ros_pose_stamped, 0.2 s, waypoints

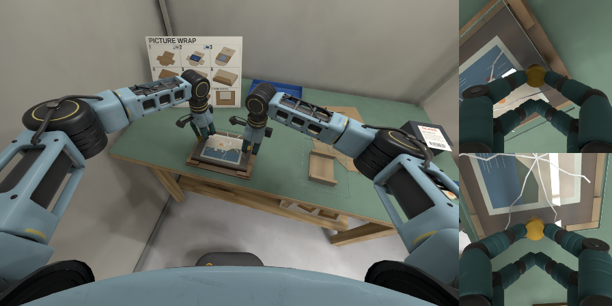R 502 -84 67, 0 0 -100, 92 -38 0, 16, tips 19 -17 130, 19 16 130, -19 5 126, -19 -5 126. L 568 101 66, -1 0 -100, 76 64 -1, 16, tips 18 16 130, 19 -16 131, -19 -5 126, -19 5 126. Base. Head 0 55. Camera 128 0 577, 57 0 -82, 0 -100 0
right_pose: {position: {x: 0.5021, y: -0.0836, z: 0.0673}, orientation: {x: -0.832, y: -0.555, z: 0.001, w: 0.002}}
right_gripper: {position: 0.0163}
right_thumb: {thumb_x: 0.0188, thumb_y: -0.0165, thumb_z: 0.1300}
right_index: {index_x: 0.0186, index_y: 0.0160, index_z: 0.1302}
right_middle: {middle_x: -0.0186, middle_y: 0.0048, middle_z: 0.1259}
right_ring: {ring_x: -0.0186, ring_y: -0.0050, ring_z: 0.1259}
left_pose: {position: {x: 0.5682, y: 0.1010, z: 0.0664}, orientation: {x: -0.421, y: -0.907, z: 0.001, w: 0.003}}
left_gripper: {position: 0.0161}
left_thumb: {thumb_x: 0.0183, thumb_y: 0.0163, thumb_z: 0.1300}
left_index: {index_x: 0.0186, index_y: -0.0160, index_z: 0.1306}
left_middle: {middle_x: -0.0186, middle_y: -0.0046, middle_z: 0.1261}
left_ring: {ring_x: -0.0186, ring_y: 0.0051, ring_z: 0.1258}
base: {forward: 0.0000, left: 0.0000, turn_left: 0.000}
head: {pan: 0.001, tilt: 0.961}

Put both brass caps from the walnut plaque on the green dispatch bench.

right_pose: {position: {x: 0.5201, y: -0.0816, z: 0.0693}, orientation: {x: -0.451, y: -0.893, z: -0.001, w: 0.001}}
right_gripper: {position: 0.0013}
right_thumb: {thumb_x: 0.0188, thumb_y: 0.0133, thumb_z: 0.1126}
right_index: {index_x: 0.0186, index_y: -0.0259, index_z: 0.0987}
right_middle: {middle_x: -0.0186, middle_y: -0.0245, middle_z: 0.1011}
right_ring: {ring_x: -0.0186, ring_y: 0.0245, ring_z: 0.1017}
left_pose: {position: {x: 0.5742, y: 0.1170, z: 0.0684}, orientation: {x: 0.077, y: -0.997, z: 0.001, w: 0.001}}
left_gripper: {position: 0.0011}
left_thumb: {thumb_x: 0.0183, thumb_y: -0.0133, thumb_z: 0.1123}
left_index: {index_x: 0.0186, index_y: 0.0255, index_z: 0.0986}
left_middle: {middle_x: -0.0186, middle_y: 0.0249, middle_z: 0.1015}
left_ring: {ring_x: -0.0186, ring_y: -0.0243, ring_z: 0.1024}
base: {forward: 0.0008, left: -0.0001, turn_left: 0.000}
head: {pan: 0.002, tilt: 0.959}
